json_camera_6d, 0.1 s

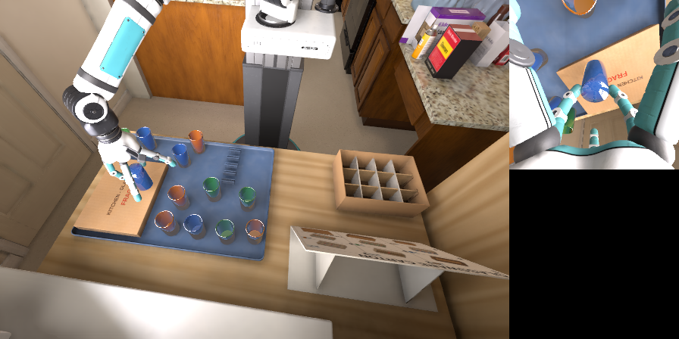R -368 0 720, 3 58 81, -100 7 -2, 158, tips 0 -118 127, 111 -36 129, 20 26 152, -69 95 129, -28 -9 153. Base. Camera 1552, 2 -56 -83
{"arm": {"position": [-0.368, 0.000, 0.720], "rotation": [0.070, 0.808, -0.584, -0.997, 0.074, -0.018], "gripper": 0.158, "thumb": [0.000, -0.118, 0.127], "index": [0.111, -0.036, 0.129], "middle": [0.020, 0.026, 0.152], "ring": [-0.069, 0.095, 0.129], "little": [-0.028, -0.009, 0.153]}, "base": [0.000, 0.000, 0.000]}

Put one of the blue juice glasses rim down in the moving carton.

{"arm": {"position": [-0.355, -0.020, 0.689], "rotation": [0.066, 0.809, -0.584, -0.997, 0.070, -0.015], "gripper": 0.158, "thumb": [0.000, -0.118, 0.127], "index": [0.111, -0.036, 0.130], "middle": [0.016, 0.023, 0.151], "ring": [-0.069, 0.095, 0.129], "little": [-0.024, -0.007, 0.152]}, "base": [0.000, 0.000, 0.000]}
